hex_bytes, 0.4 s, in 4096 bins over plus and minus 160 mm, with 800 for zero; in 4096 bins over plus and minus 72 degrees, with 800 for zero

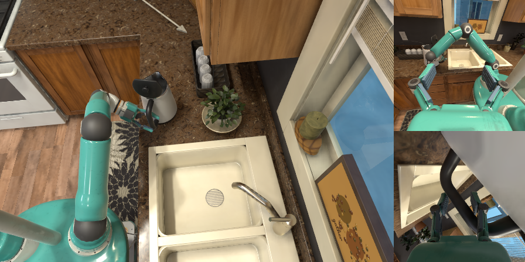R -208 951 602, 84 50 -19, 49 -57 66, 49. L -697 691 479, 100 7 -6, -6 -1 -100, 96. Camera 2009, -2 86 51, 100 2 0

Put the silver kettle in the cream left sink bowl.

5896A095E8997768758D7800800800800800800000
